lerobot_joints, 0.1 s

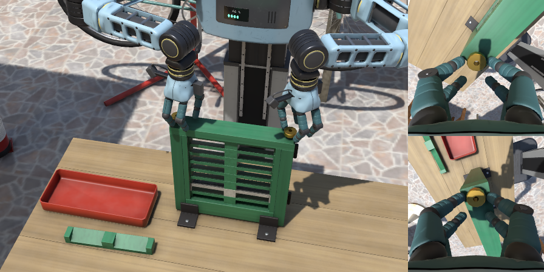R joints 98 38 -90 105 -82 93 83, 447 -112 1103, 0 0 -100, -96 28 0, 32, tips 19 -24 131, 19 24 131, -19 24 131, -19 -25 131. L joints 90 47 -80 112 -87 100 -76, 433 157 1103, 0 0 -100, -78 -63 0, 34, tips 18 25 131, 19 -25 131, -19 -24 131, -19 24 131. Torso joints 781. Base. Camera 1393 150 1987, -70 -16 -69, -21 98 -2
{"right_j1.pos": 98.2, "right_j2.pos": 38.0, "right_j3.pos": -89.8, "right_j4.pos": 105.2, "right_j5.pos": -82.5, "right_j6.pos": 93.2, "right_j7.pos": 83.4, "right_grip.pos": 29, "right_thumb_x.pos": 19.0, "right_thumb_y.pos": -24.2, "right_thumb_z.pos": 130.7, "right_index_x.pos": 18.6, "right_index_y.pos": 24.5, "right_index_z.pos": 131.2, "right_middle_x.pos": -18.6, "right_middle_y.pos": 24.3, "right_middle_z.pos": 130.9, "right_ring_x.pos": -18.6, "right_ring_y.pos": -24.6, "right_ring_z.pos": 131.1, "left_j1.pos": 89.5, "left_j2.pos": 46.7, "left_j3.pos": -79.5, "left_j4.pos": 111.7, "left_j5.pos": -86.5, "left_j6.pos": 99.6, "left_j7.pos": -75.8, "left_grip.pos": 30, "left_thumb_x.pos": 18.3, "left_thumb_y.pos": 24.8, "left_thumb_z.pos": 131.1, "left_index_x.pos": 18.6, "left_index_y.pos": -25.0, "left_index_z.pos": 131.2, "left_middle_x.pos": -18.6, "left_middle_y.pos": -24.1, "left_middle_z.pos": 130.8, "left_ring_x.pos": -18.6, "left_ring_y.pos": 24.2, "left_ring_z.pos": 130.8, "t1.pos": 781.4, "forward.pos": 0.0, "left.pos": 0.0, "turn_left.pos": 0.0}

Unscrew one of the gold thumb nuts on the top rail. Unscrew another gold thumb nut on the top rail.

{"right_j1.pos": 100.0, "right_j2.pos": 38.2, "right_j3.pos": -92.0, "right_j4.pos": 103.1, "right_j5.pos": -81.6, "right_j6.pos": 92.1, "right_j7.pos": 121.4, "right_grip.pos": 29, "right_thumb_x.pos": 19.0, "right_thumb_y.pos": -24.5, "right_thumb_z.pos": 130.6, "right_index_x.pos": 18.6, "right_index_y.pos": 24.6, "right_index_z.pos": 131.2, "right_middle_x.pos": -18.6, "right_middle_y.pos": 23.6, "right_middle_z.pos": 130.5, "right_ring_x.pos": -18.6, "right_ring_y.pos": -24.7, "right_ring_z.pos": 131.0, "left_j1.pos": 89.1, "left_j2.pos": 45.9, "left_j3.pos": -79.1, "left_j4.pos": 108.8, "left_j5.pos": -87.3, "left_j6.pos": 100.1, "left_j7.pos": -118.5, "left_grip.pos": 30, "left_thumb_x.pos": 18.3, "left_thumb_y.pos": 24.7, "left_thumb_z.pos": 131.1, "left_index_x.pos": 18.6, "left_index_y.pos": -25.2, "left_index_z.pos": 131.2, "left_middle_x.pos": -18.6, "left_middle_y.pos": -24.4, "left_middle_z.pos": 130.9, "left_ring_x.pos": -18.6, "left_ring_y.pos": 24.3, "left_ring_z.pos": 130.7, "t1.pos": 781.5, "forward.pos": 0.0, "left.pos": 0.0, "turn_left.pos": 0.0}
